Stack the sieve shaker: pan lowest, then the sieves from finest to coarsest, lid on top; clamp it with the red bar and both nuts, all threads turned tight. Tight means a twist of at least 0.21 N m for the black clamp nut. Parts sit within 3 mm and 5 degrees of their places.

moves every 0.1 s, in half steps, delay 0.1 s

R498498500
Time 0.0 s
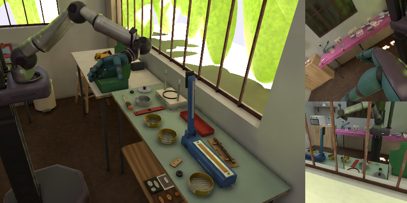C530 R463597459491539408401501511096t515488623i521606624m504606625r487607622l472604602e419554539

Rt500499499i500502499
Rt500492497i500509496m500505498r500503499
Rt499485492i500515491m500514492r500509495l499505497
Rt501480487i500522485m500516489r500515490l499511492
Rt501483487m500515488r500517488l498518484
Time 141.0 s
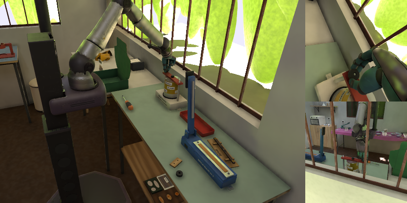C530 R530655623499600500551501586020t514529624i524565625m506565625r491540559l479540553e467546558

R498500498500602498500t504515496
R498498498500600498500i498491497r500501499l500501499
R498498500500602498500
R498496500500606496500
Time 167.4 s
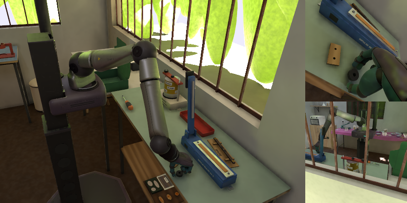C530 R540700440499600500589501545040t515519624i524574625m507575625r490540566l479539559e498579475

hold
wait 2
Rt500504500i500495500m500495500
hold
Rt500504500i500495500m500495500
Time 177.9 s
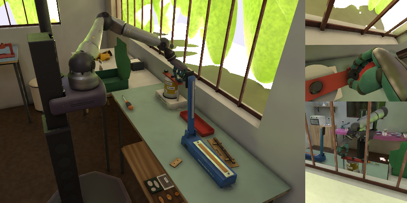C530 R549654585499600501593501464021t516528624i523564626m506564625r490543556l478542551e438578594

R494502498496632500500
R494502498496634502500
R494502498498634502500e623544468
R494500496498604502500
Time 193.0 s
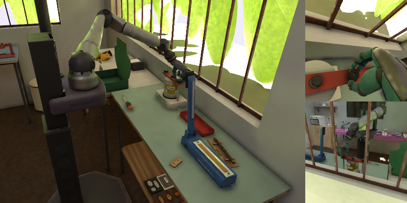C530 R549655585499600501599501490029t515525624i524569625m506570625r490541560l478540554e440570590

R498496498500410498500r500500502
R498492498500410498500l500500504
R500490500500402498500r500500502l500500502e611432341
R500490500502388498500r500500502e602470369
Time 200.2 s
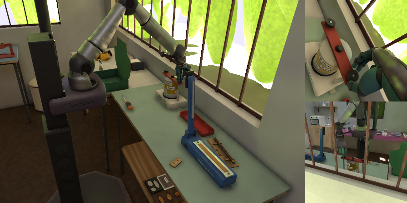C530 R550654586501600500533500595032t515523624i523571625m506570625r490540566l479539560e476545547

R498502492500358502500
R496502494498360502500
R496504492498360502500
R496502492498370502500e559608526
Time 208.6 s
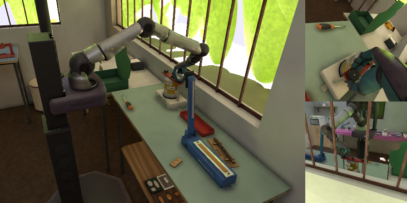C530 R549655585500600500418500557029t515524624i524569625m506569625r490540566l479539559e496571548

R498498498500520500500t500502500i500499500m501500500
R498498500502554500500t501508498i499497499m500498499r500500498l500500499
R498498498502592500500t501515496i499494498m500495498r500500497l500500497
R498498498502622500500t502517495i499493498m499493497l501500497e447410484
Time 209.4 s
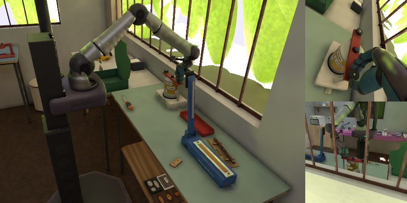C530 R549655585500600500486500599021t514528624i524564625m506564625r490540562l479540556e486553545

R498496498500638498500t503516496i499493498m500495498l500500498
R498498498500630498500t503515496i498494498r500500497l500501498
R498498498500622500500t503514496m500496498l500501498
R498498498500612500500t504513496i499495498r499501498l500501498e411506599
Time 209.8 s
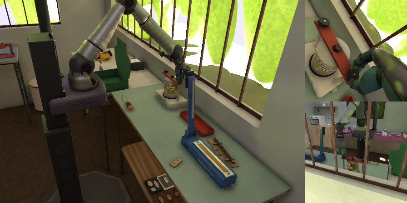C530 R549655585500600500560500580021t514528624i524564625m506564625r491540559l479540553e473543548

R498500498500602498500t504512497
R498498500500594498500t503513497i499492498m499493498l500501499
R498498500500592498500t503516496i498490498r500501499
R500496500498592498500m500492497
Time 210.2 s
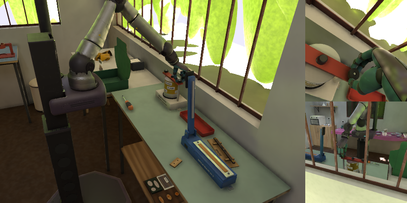C530 R549656585499600501595501532021t515529624i524565625m506565625r490541557l478541551e458546566

R500494502498594498500i498490497r500502499e385688656
R500494502498600498500t502515496m500494498
R500494502498610498500t502514496i499492497
R500494502498620498500t502514496i499493498m500495498
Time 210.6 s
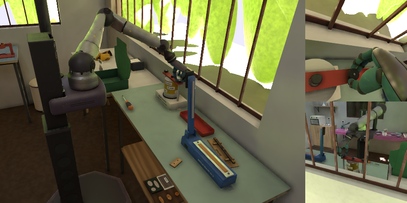C530 R549655585499600501598501479021t515528624i524564625m506564625r490543556l478542551e440572591

R500496500496630498500t503513496m500495498
R500496500496636500500e578602502
R500496498498638500500t505512497
R500494498498622500500t505513497m500494498
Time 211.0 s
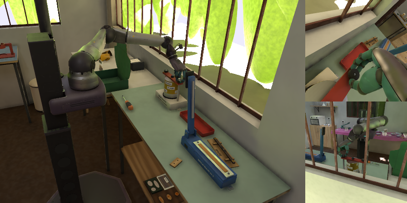C530 R549655585500600501561501421021t513529624i524564625m506565625r490543556l478542551e442596598

R498494496498582500500t505514497i498492498m500493498
Rt505514496
hold
R498496498500504502500t504513497i499493498m500494498
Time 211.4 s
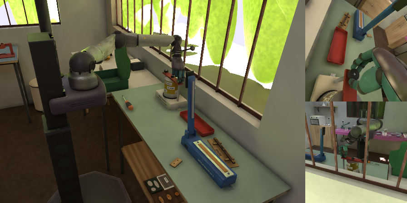C530 R549655585501600500511500401021t514529624i524565626m506565625r490543556l478542551e456600594

Rt503511497m500495498
hold
Rt502509497i499494498m500496498
R500496498500494500500t501504499i499498499m500498499
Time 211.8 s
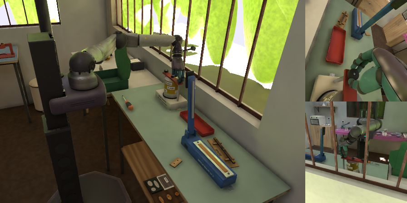C530 R549655585500600500509500400021t516528624i524565626m506565625r490543556l478542551e457600594

R500496498500486500500t500499500i500501500m500501500e486504504
R500496498500454500500t500497500i500503500m500503500
R500496498500414500500t500496500i500504500m500505500e417486525
R498496498500382500500t500496500i500504500
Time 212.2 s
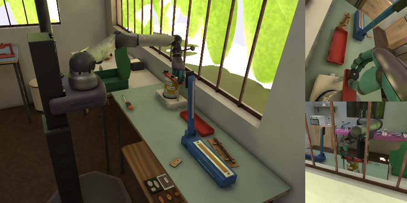C530 R550655585500600500517500402025t515527624i524567626m506567625r490543556l478542551e455600595

R496498496500366500500m500502500r500500501l500500501e396440515
R496498496500368498500t500499500r500500503l500498504
R498498494498374498500r500499503l500499503
R498498494498384496500r500498506l501498505e497350454
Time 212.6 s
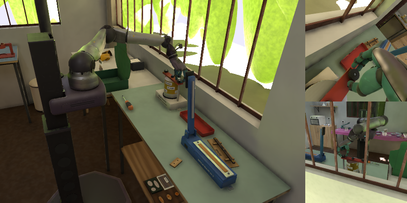C530 R549655586499600501576501435032t515523624i524571626m506570625r490543557l478541552e439591597

R498500494500394498500i500499500r500499504l500500503
R498502494500402498500r500500504l500500503e569330400
R498500496500408498500r500500502l500500502
R498498498500410498500r500500502
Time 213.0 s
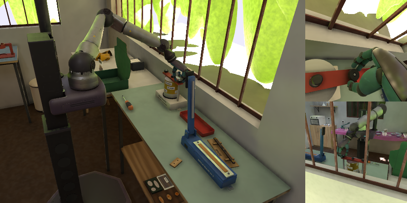C530 R549655585499600500600501493032t515523624i524570626m506570625r490541563l478540557e442565587

R498494498500410498500
R500492498500406498500r500500502l501500501e613420337
R500490500502392498500r500499501e602458363
R500492500502378498500r500499501
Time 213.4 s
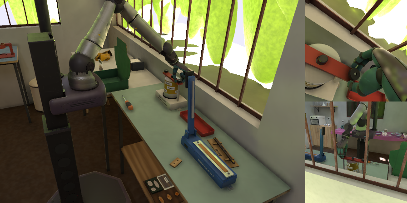C530 R549656585499600499591501542032t515523624i524570626m506570625r490541565l478540558e461544561

R500494500502368500500l500499501
R500498498502362500500
R498500496502360502500e589560471
R498502494502360502500
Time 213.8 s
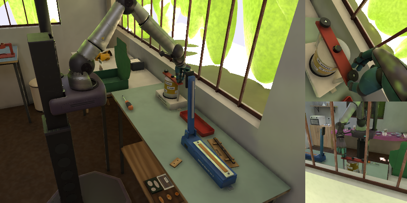C530 R550655586501600499541500591032t515523624i524570626m506570625r490540566l479539560e476545547

R498502494500360502500t499501500
R496504494498360502500
R496502492498358502500t499502500e571612518
R496502492498370502500t500501500
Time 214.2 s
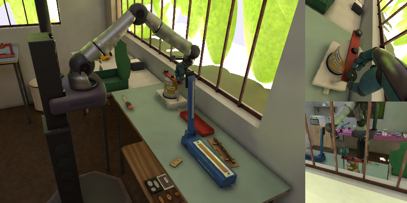C530 R550654586502600501464500593032t515523624i524570626m506570625r490540566l478539560e489557545

R496502492498408502500
hold
R496500494498482502500
hold
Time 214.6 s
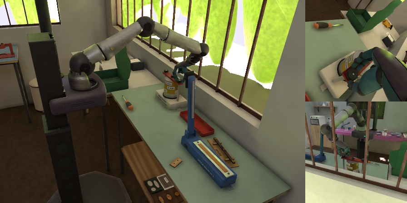C530 R550655585501600501420500560031t515524624i524570626m506570625r490540566l478539560e496570548

R498500498
Rt500501500i500498500m500499500
R498500498498502500500t500505500i500494500m500495500
R498500498500506500500
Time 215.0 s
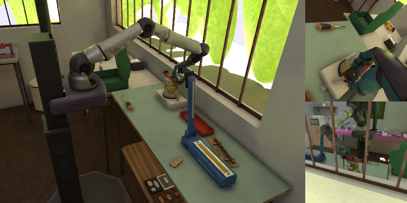C530 R550655585500600500417500556030t515524624i524569626m506570625r490540566l478539560e496571548

R498498498500510500500t500505500m500495500
R498498498500514500500t500504499i499497499m500499499
R498498498500540500500t501511497i499494498m500497498r500500498l501501498
R498500498500578500500t502514496i499493498m500496498r500500497
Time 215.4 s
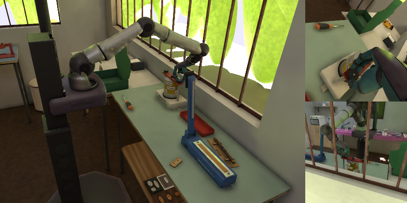C530 R549655585500600500420500560023t514527625i524565626m506565625r490540566l478539560e496570548

R498498498502612500500l501500497e453414481
R498498498502630500500m500496499r500500497l501500497
R498498498502638500500t503514496i498493498m500495498r500500497
R498498500502640500500t503516495i498492497r500500497l500500498e422416504
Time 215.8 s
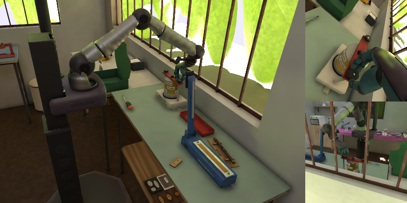C530 R550655585500600500460500592021t514528624i524565625m506565625r490540563l479539557e490559545

R498498498500640500500t503518495i498491497m500494498r500500497l500500498
R498498500500638500500t503519494l500500498
R498498498500634500500t503520494i498490497r500501497l500501498
R496498498500628500500l500501498e418470555
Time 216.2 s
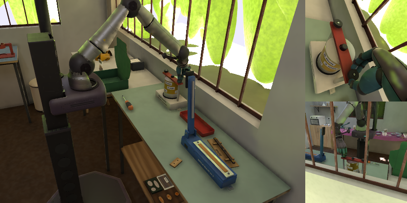C530 R550655585499600500537500593021t514528624i524564625m506564624r490540559l479540554e477546546

R496498498500618500500
R496500498500606498500
R498500500500596498500t504518494m500493497r499501499l500501499
R498500500500590498500e377600676
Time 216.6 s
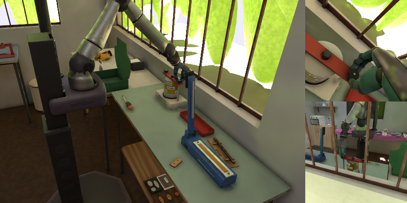C530 R549655585499600501588501548021t514529624i524565625m506565625r490541557l479541552e464543557

R500498500498588498500
R500498502498590498500t502518494r500502499
R498496502498592498500
R498496502498602498500
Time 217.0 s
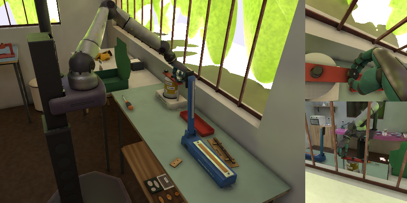C530 R549655585499600502600501499021t515529624i524565625m506565624r490542556l478542551e445561584

R498496500498610500500e470676567
R498498500498622500500
R498498498498630500500
R498498498498636500500t508519494m499491497e590588495
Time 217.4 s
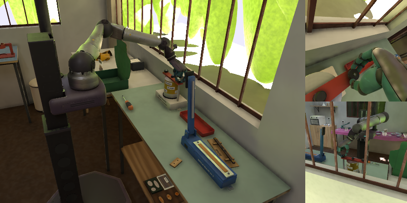C530 R549655585500600502582501443021t511529623i524565625m507566624r490543556l478542551e437589597

R498498496498638502500
R496498494498610502500t511518495m499490497
hold
R494496494500528500500
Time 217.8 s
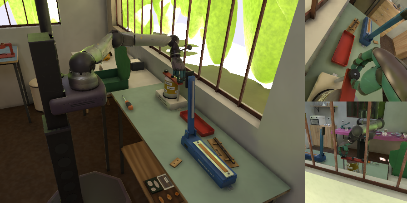C530 R550655585501600501522500402020t510530623i524564625m506567625r490543556l478542551e453600595

Rt513517495i498492497
hold
Rt511516495m500494497
hold
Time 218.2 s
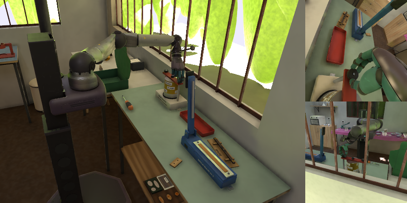C530 R549655585501600500510500401020t513529624i524565625m506564625r490543556l478542551e456600594

Rt509514496i498491498m500496498
R502498498500498500500t504506498i499496499m500498499
R502498498500490500500t500499500i500501500m500500501
R502498500500466500500t500497500i500502500m500502500e468500511
R502498500500434500500t501496500i500504500m500503500
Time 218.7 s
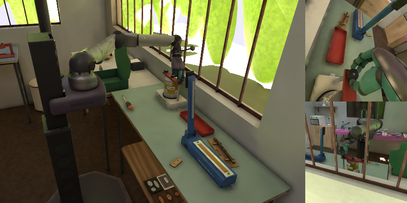C530 R549655585501600500513500401023t512528624i524566625m506565625r490543556l478542551e456600594

R500498500500408500500e413482523
R498498498500394500500i500501500m500501500
R498498496500390498500e418450510
R498498496500388498500
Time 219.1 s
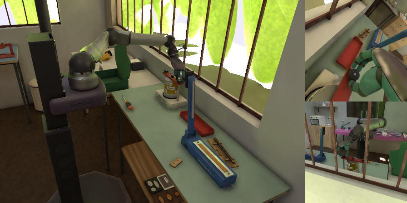C530 R549655585500600501559501419029t513524623i524569625m506568625r490543556l478542551e444597597

R498498496500388498500
R498498496498390498500r500499502l500499501
R498498496498416496500
R498498496498450496500t501500501m500501500r500498502l500499501
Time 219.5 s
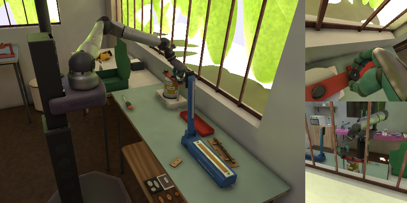C530 R549655585499600501595501469029t513524623i524569625m506568625r490543557l478541552e438581595

Rt502499501i500501500r500499504l500500502
Ri499501500l501499505
Rm500501500r500499503
Rr500500502l500500502
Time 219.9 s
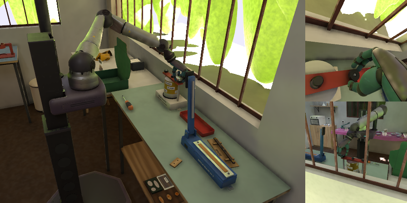C530 R549655585501600500599499484031t514524624i524570625m506569625r490541561l478540555e439571591

Rr500500502l500500502
Rr500500502
R500498496r500500502
R502498496r500500502l501500501
Rr500500502l501500501
R500498496
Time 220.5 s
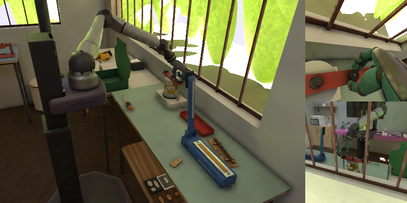C530 R550655585501600500599499483031t514523624i523570625m506570625r490541564l479540558e439571591

Rr500499501l500500501
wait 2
Rt501509500i500492500m500493500
Rt501505499i500499500m500499500
Rt501515496i499494498m500494498r500501498l500500498
Rt502524492i499491497m500491496r500500497
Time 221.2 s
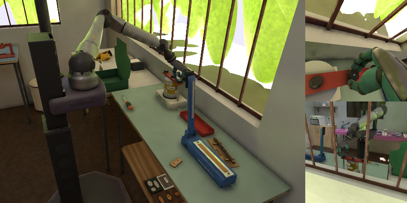C530 R549655585501600500599500483024t515526625i524566625m506566625r490540566l479540559e439571591

R502498496502510500500t503529489i499487496m500488495r500500497l501500497
R502498496502538500500r500500497e481574533
R502498498502568500500t504529488i498487496m499488495r500500497l501501498
R502498498500590500500t505529489r500500497l500500498
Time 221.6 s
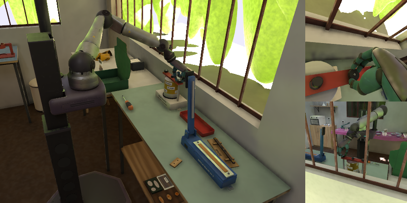C530 R549655585500600501598500478020t514529624i524564624m506565624r490540562l479540557e439573592

R502498496500602500500m499487495r500500497l500500498
R500498492500604500500t510529489i498490497m500485495l500500498
R498498490498596500500r500501497l500501498e552572502
R498498492498568500500e544550499
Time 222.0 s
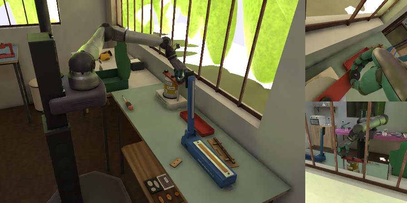C530 R550655586500600502574501433019t509530623i524562624m506567624r490540559l479540554e439592598

R498498492t514528489m499484493l500501498
Rt517528489i497491497r499501499
hold
Rt519529489r500501499l500501499
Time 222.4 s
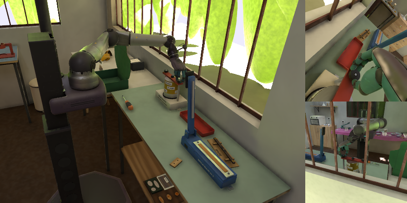C530 R550655586501600501552500415018t506531623i525562624m507567625r490541557l478541552e444598598

Rt514526491m498485494r500501499
Rt508512497i499496499m499493498
Rt499500500i500501500m500501500r500499501l500499501
Rt500498500i500503500m501503500r500499501
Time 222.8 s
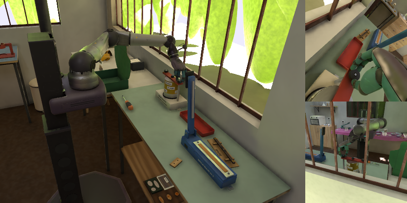C530 R550655586501600501552500415019t507530623i525562624m506567625r490542556l478542551e444598598

Rt500496500i500505500m501505500
R498498496t504490500i500509500m500509500r500499502l500500501
Rt507489500i499510500m500505500r500501504l500500503
Rt507494501i499506501m499502500r500499505l500500504
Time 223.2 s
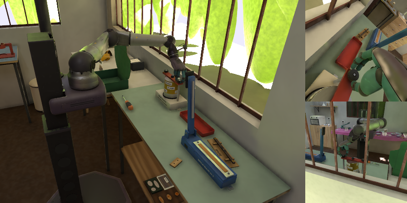C530 R550655585501600501551500414030t507525623i525568625m507572625r490541557l478541552e444598598

Rl501498505
Rr500500502
Rt501501500r500500502l500500502
Rr500500502l500500502
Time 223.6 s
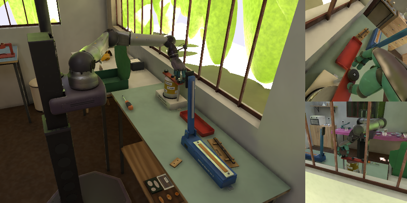C530 R550655585501600501551500414040t514519624i524574625m506574625r490540563l478539558e444598598

Rr500500502
Rr500500502
Rr500500502
Rl501500500
hold
R500492496
R498472496
R494452494
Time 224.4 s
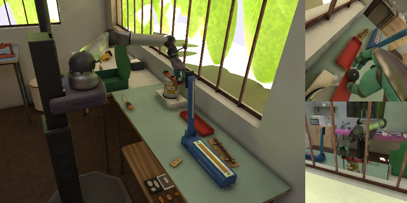C530 R550655585501600501551500414039t514519624i524574625m506574625r490540566l479539559e444598598

R480442487
R459442477
R433446464
R415450457e414468505
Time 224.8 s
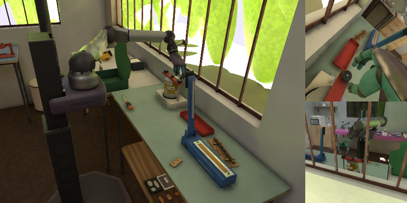C530 R547647584501600501551500414039t514519624i524574625m506574625r490540566l479539559e442593597

R404454451e406468501
R409458453e412476499
R427466460
R447476470
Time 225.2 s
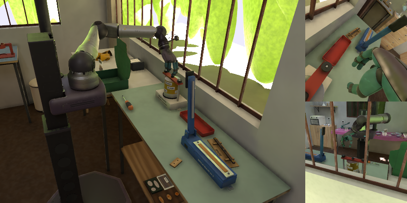C530 R535640578501600501551500414039t514519624i524574625m506574625r490540566l479539559e427588598

R471486481
hold
hold
hold
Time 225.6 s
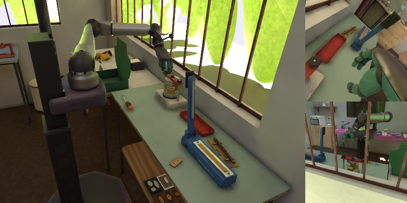C530 R526636573501600501551500414039t514519624i524574625m506574625r490540566l479539559e421586597

R498500498
hold
hold
hold
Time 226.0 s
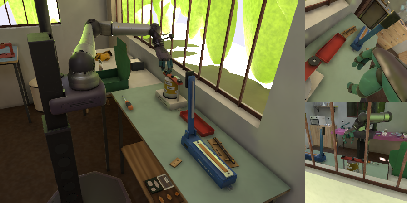C530 R526636573501600501551500414039t514519624i524574625m506574625r490540566l479539559e420586597

hold
hold
hold
